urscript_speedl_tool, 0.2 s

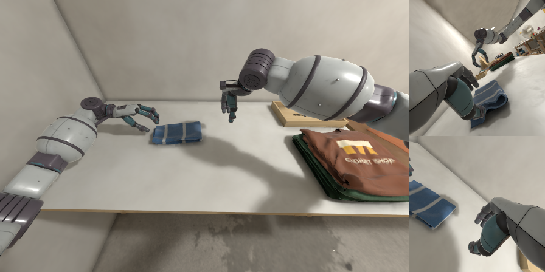R 108 349 538, 0 100 1, -19 -1 98, 55, tips 21 20 153, 29 96 154, 6 96 155. L -269 429 561, 65 76 5, -75 65 -8, 56, tips 21 -20 153, 30 -96 155, 6 -97 154. Base. Head 0 42. Camera 505, 0 67 74, 100 0 0

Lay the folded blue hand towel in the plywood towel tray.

speedl(in_tool([0.031, -0.009, 0.010, 0.00, 0.00, 0.00]), a=5) # right
rq_move(136) # right
set_thumb([0.000, 0.000, 0.000]) # right
set_index([0.000, 0.000, 0.000]) # right
set_middle([0.000, 0.000, 0.000]) # right
speedl(in_tool([0.011, -0.010, -0.048, -0.21, -0.20, -0.31]), a=5) # left
rq_move(134) # left
set_thumb([0.000, 0.000, 0.000]) # left
set_index([0.000, 0.000, 0.000]) # left
set_middle([0.000, 0.000, 0.000]) # left
set_base([0.000, 0.000, 0.00])
set_head([0.00, 0.00])
